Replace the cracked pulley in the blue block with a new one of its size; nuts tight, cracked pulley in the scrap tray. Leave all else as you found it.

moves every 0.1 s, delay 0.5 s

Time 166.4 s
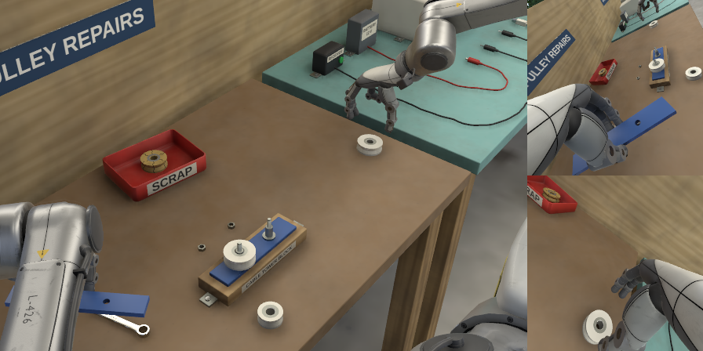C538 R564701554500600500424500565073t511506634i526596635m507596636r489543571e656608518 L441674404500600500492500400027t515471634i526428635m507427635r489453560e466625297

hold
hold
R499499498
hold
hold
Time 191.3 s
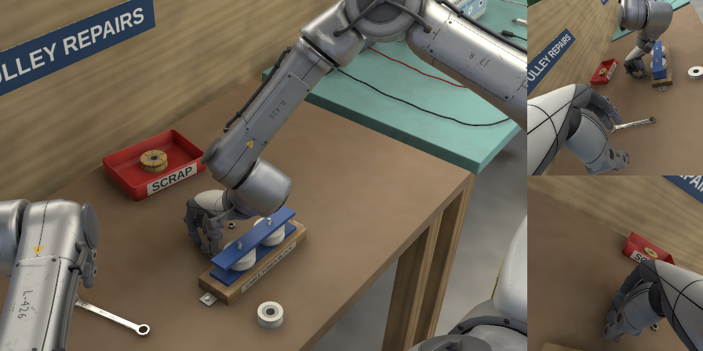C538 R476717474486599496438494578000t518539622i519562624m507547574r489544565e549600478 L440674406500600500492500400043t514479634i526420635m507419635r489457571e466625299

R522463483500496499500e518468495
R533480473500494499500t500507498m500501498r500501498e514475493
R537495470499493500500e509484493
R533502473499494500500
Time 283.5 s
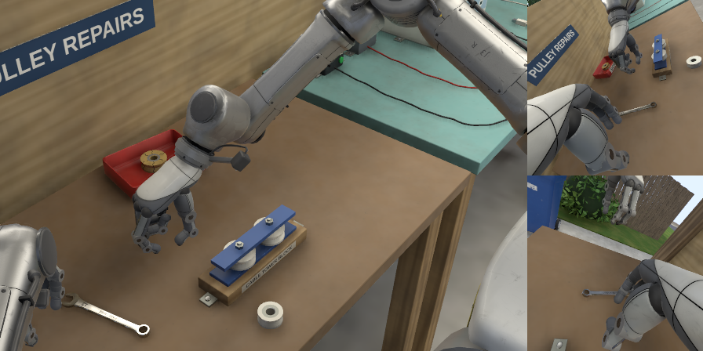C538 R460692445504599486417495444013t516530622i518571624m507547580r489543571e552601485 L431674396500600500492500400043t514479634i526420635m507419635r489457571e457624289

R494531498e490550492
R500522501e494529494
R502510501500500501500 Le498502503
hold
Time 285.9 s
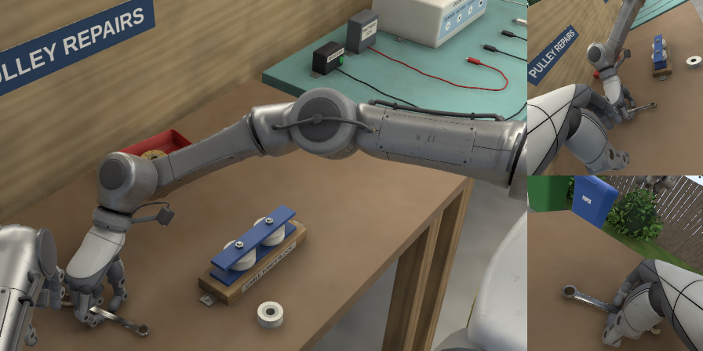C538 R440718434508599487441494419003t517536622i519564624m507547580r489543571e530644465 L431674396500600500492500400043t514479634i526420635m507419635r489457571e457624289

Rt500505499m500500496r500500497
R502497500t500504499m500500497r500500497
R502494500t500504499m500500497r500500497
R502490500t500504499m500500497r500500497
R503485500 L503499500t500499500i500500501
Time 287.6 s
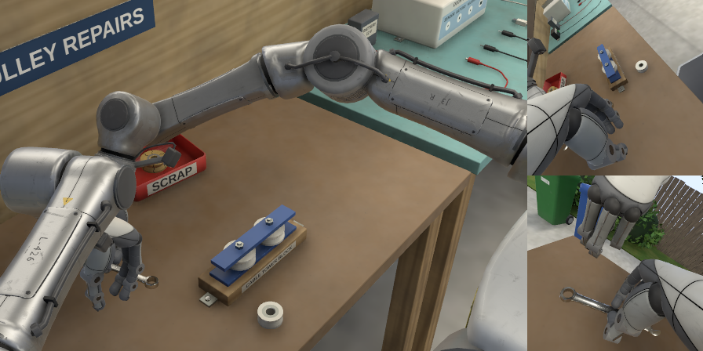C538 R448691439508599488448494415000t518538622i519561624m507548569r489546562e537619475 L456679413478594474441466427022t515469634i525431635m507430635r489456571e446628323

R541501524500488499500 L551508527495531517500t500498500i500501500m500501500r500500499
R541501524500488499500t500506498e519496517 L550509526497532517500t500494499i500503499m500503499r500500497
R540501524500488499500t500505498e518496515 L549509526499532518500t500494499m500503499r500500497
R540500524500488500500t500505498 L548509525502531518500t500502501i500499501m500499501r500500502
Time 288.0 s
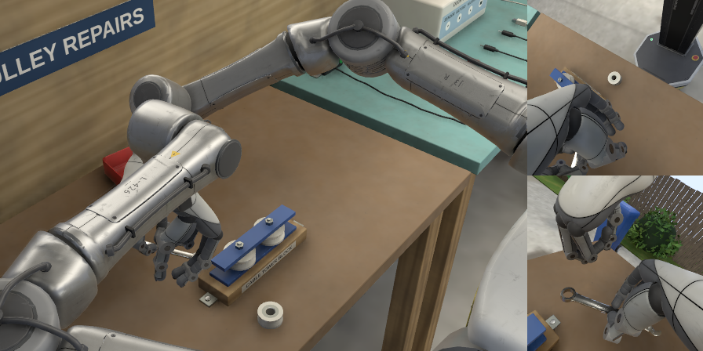C538 R464691449510599490463494407000t518539622i519561624m507548569r489546562e547615485 L476682426446581476426441467016t516466633i526434635m507433635r489457571e448626353

R540501524500488499500t500505498 L547510525504531518500t499503501i500498501m500499501r500500503
R540501524500489499500t500505498 L546509524506532517500m500498501
R539501523500489499500t500505498 L545509524508532516500i500499500
R539501523500488499500t500505498 L544510524509531516500
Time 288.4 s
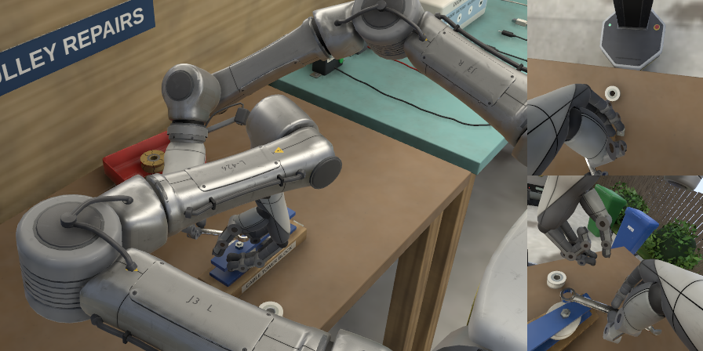C538 R481692460512599492480494402000t518539622i519561624m507548569r489546562e556612494 L495685438422562503438422503011t516463633i525436634m507435634r489456568e459625380

R539501523500488499500t500505498 L543510524511531515500
R540501523500488499500t500505498e519496509 L542510524513532513500
R539501522500488499500t500505498 L539509523514531510500
R536500521500489499500t500505498 L535508521513528508500
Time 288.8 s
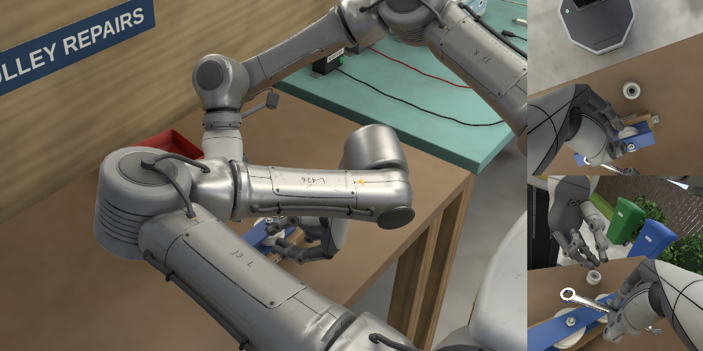C538 R498692470513599494496494400000t518539622i519561624m507548569r489546562e567610501 L515688451420539545466408519016t516465634i526434635m507433635r489456571e474625400

R529500517501491499500t500505498 L526506516511522506500
R521501512501494499500t500505498 L517504511508515504500
R511500505t500505498 L507501505
R503500501500499499500t500505498 L501500501501502500500
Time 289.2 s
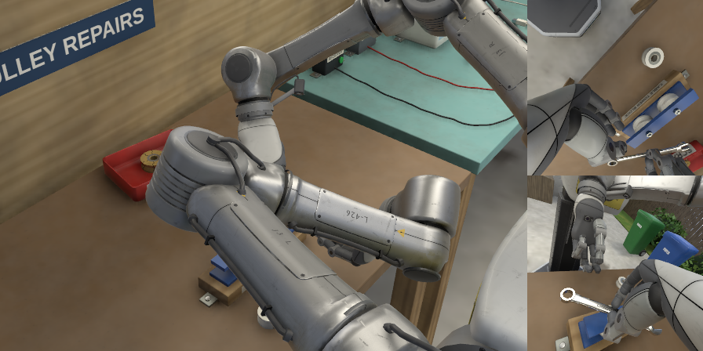C538 R514692480513599495513494401000t518539622i519561624m507548569r489546562e577608505 L534692464443513581492401511016t516465634i526433635m507433635r489456571e487628411

R500499499t500506498
Rt500506498
Rt500505498
Rt500505498
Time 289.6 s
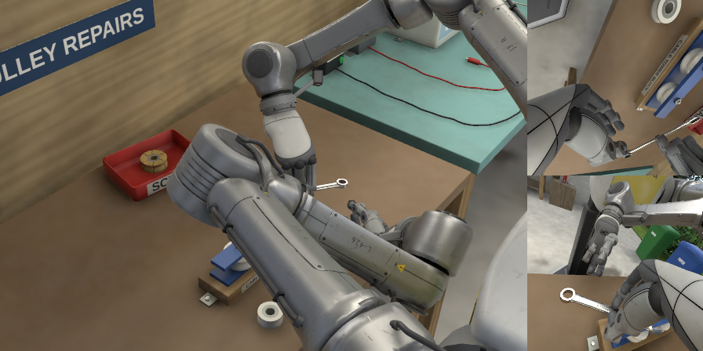C538 R524693486514599497522494403000t518539622i519561624m507548569r489546562e583607507 L543693470462500593500400500016t516465634i526433635m507433635r489456571e491629414

R500499498t500505498 L499499498
R499499497t499505498
Rt499506498 L499499498
Rt499506498
Rt499505498 L500499498
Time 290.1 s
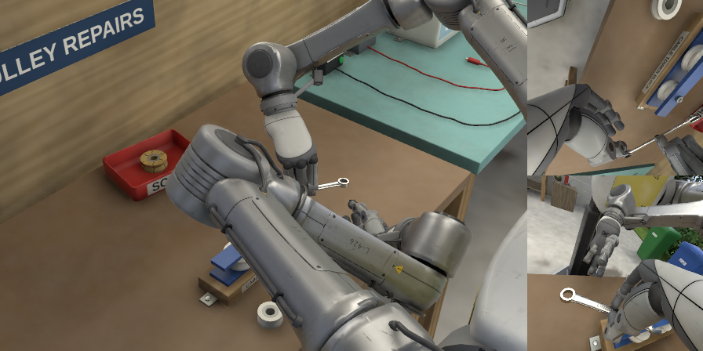C538 R524693486515599497522494403000t518539622i519561624m507548569r489546562e582607507 L543693470463500593500400500016t516465634i526433635m507433635r489456571e490629413

Rt499505498
Rt499507497i501494497r500500499 L499499501
Rt499507497i501493497m500500499r500501499 L497499507499501500500
Rt499508497r500501499 L494499515497501501500
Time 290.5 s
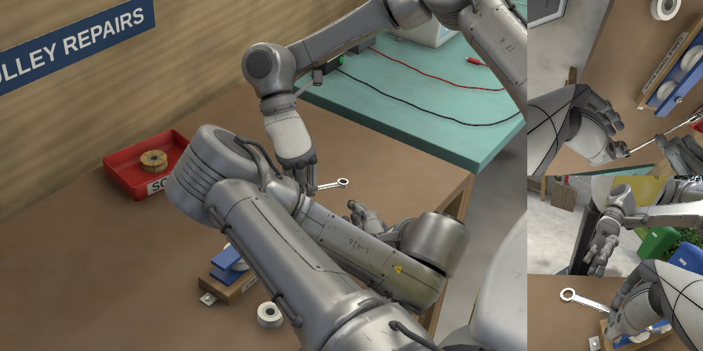C538 R523693486515599497522494403000t518539622i519561624m507548569r489546562e582607507 L543693469463500593500400500016t516465634i526433635m507433635r489456571e490629413

Rt499508497 L490499523495500502500
Rt499508497r500500499 L489500527495500502500
Rt499508497 L490500525495501502500
R500498498t499508497m500500499 L492499520
Rt499508497 L494499514498501501500
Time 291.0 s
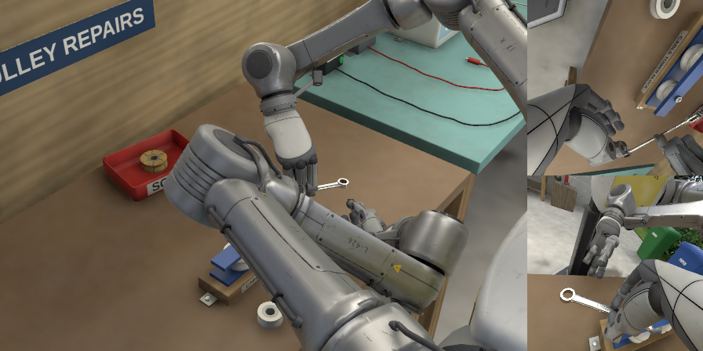C538 R523693486515599497522494403000t518539622i519561624m507549569r489546561e582607507 L542693472463501593500400501016t516465634i526433635m507433635r489456571e489628413

Rt499508497 L496500510
Rt499508497 L497500508500500500500
Rt499508497 L497499506t500498500i500503500m500503500
Rt499508497 L499499503t501496500i500505500m500505500
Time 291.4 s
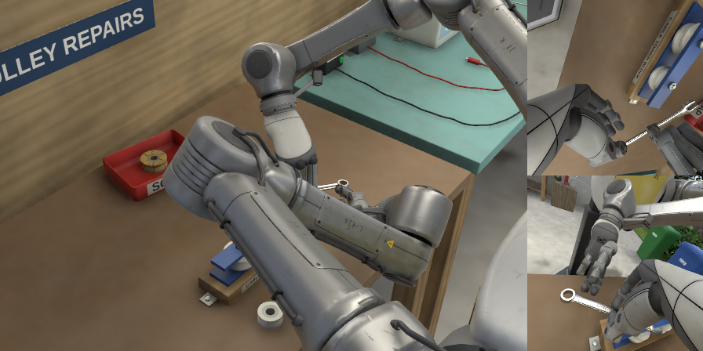C538 R523693486515599497522494403000t518539622i519561624m507548568r489547560e582607507 L538694483463507593504400508016t516465634i526433635m507433635r489456571e490625413

Rt499508497 L500499500i500505500m500505500
Rt499508497 Lt501496500i500506500m500505500
Rt499508497 Lt501497500i500505500m500505500
Rt499508497 Lt500497501i500506500m500505500
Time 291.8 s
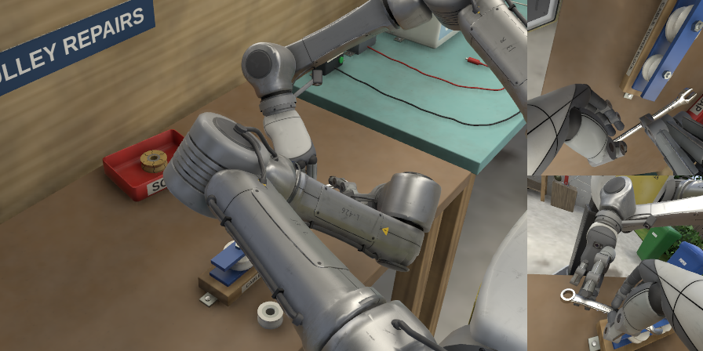C538 R523693486515599497522494403000t518539622i519561624m507548567r489546560e582607507 L536694488464507593504401510016t516465634i526433635m507433635r489456571e490625413

Rt499508497 Lm500505500
Rt499508497 Lt500496499i499502499m500501499r500500499
Rt499508497 Lt501491496i499503497m500502497r500500497
Rt499508497 Lt501489495i499504497m500503497
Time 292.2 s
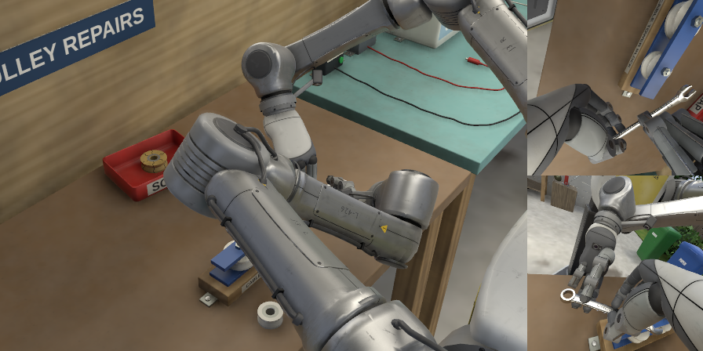C538 R523693486515599497522494403000t518539622i519561624m507548567r489546560e582607507 L536694489464507593504401509005t517461634i526440636m507440636r489456571e490625413

Rt499505498i501495498 Lt501490496i499506498m499505498r500500497
Rt500501500i500499500 Lt501491497r500500497
Rt500499500i500501500 Lt501491497r500500497
Lt501490497i498506498r500500497
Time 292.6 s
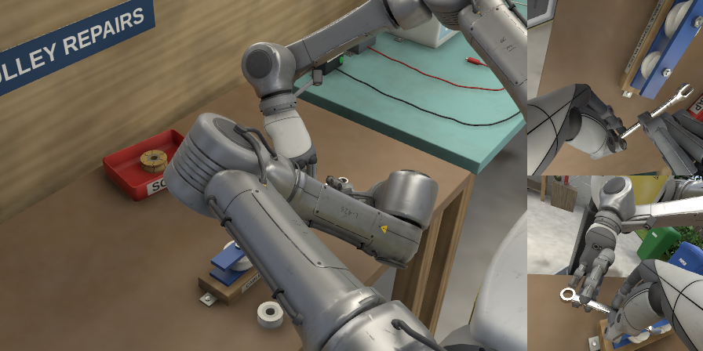C538 R523693486515599497522494403000t518539622i519561624m507548567r489546560e582607507 L536694489464507593504401509001t517460635i526442636m507442636r489456571e490625413

Rt500498500i500501500
Rt499496500i499504499m500499504r500499504 Lt501490497i498507497r500499497
Rt499493500i499507499m500498507r500497507
Rm500498508r500497507 Lt501490497r500499498
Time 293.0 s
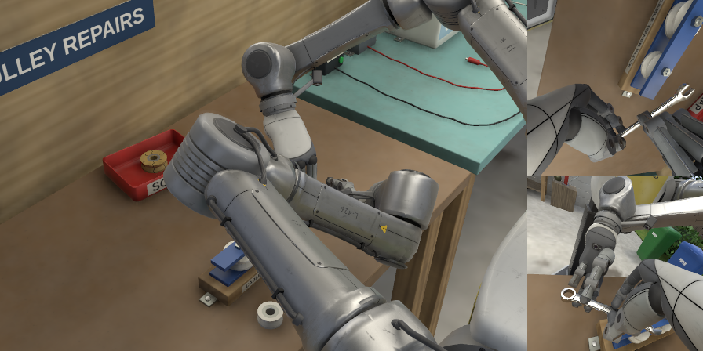C538 R523693486515599497522494403000t518539622i519562625m507548567r489546560e582607507 L535694489464507593504401509000t517459634i526443636m506443635r489456566e490625413

Rt500497500m500500507r500499506 Lt501490497m500503499r500499498
Rm499501505r500500504 Lt500490497
R500497499m499501503 Lt500490497r500499499
R500490499m500500502 Lt500490497r500499499
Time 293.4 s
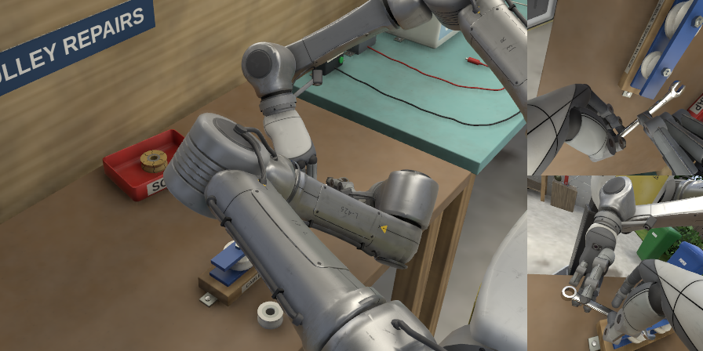C538 R523693486515599497522494403004t517536622i518565624m507548570r489546563e582607507 L536694489464507593504401509000t517459634i526442636m506443635r489456563e490625413

R500484499500502500500r500500501 Lt500490497
R498483502500507500500 Lt500491497
R494486506500514500500 Lt500491497
R491493511501523500500e515508508 Lt500490497
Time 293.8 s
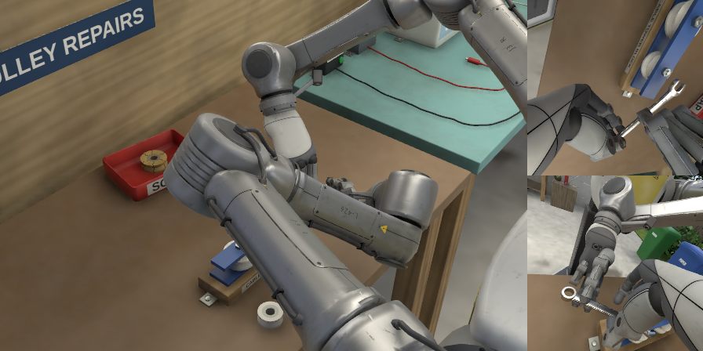C538 R523693486515599497522494403011t517532622i518570624m507547578r489544570e582607507 L535694489464507593504401509000t517459634i526442636m506443635r489455561e490625413

R489498514500530500500 Lt500490497
R488500516500533500500 Lt500490497
R488500515500533501500 Lt500491497i498508498
R489500514500533501500 Lt500491497
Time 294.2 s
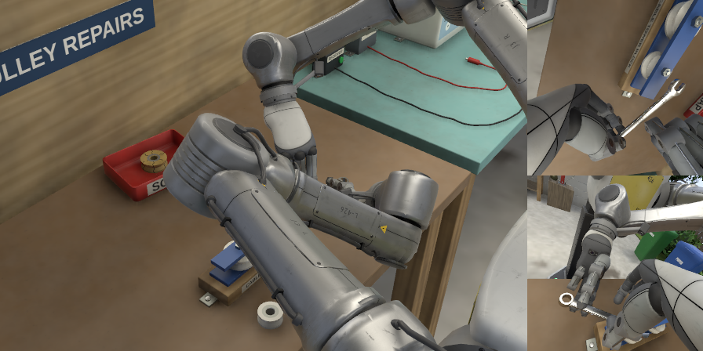C538 R522687487515599496515494401011t517532622i518570624m507547580r489543571e585605507 L535694489464507593504401509000t517459634i526442636m506443635r489454560e490625413

R490499512500529501500 Lt500491497
R493499509501521501500 Lt500490497
R495499505501513500500 Lt500490497
R498499501500506500500 Lt500490497
